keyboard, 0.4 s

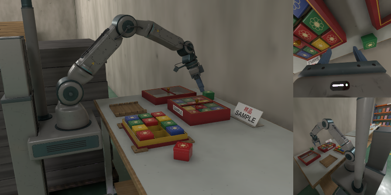R 280 355 1413, 39 92 -7, 18 0 98, 70. Base. Camera 453, -1 27 96, 100 3 0

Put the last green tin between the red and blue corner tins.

> d43 f10 w79 q14 j2
